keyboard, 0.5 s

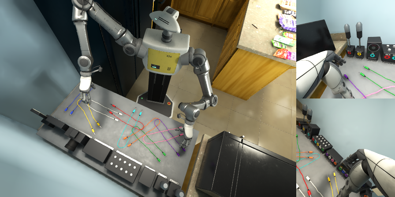R -354 873 490, 2 100 -5, -17 -5 -98, 104, tips 9 -10 133, 25 112 135, 7 113 135, -11 113 131. L 261 1035 239, -36 93 -9, -24 0 97, 104, tips 9 10 133, 25 -112 135, 6 -113 135, -11 -113 131. Base. Camera 1229, 3 88 47, 100 -4 0

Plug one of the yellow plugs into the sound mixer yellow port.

R> d14 f35 s48 k7 e1 l2
